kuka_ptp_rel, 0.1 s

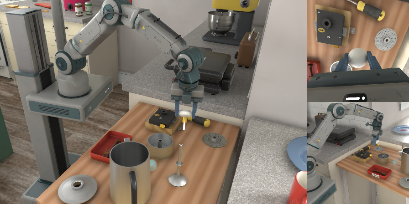R joints 14 43 -11 71 14 69 -124, 640 -193 959, 0 10 -99, 99 11 1, 49. Torso joints 481. Base. Camera 737 -1060 1493, -22 84 -49, 96 26 3

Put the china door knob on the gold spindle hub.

PTP_REL {A1 1.87, A2 -3.00, A3 0.94, A4 5.84, A5 5.78, A6 -0.57, A7 -0.08}
GRIP(39.6)
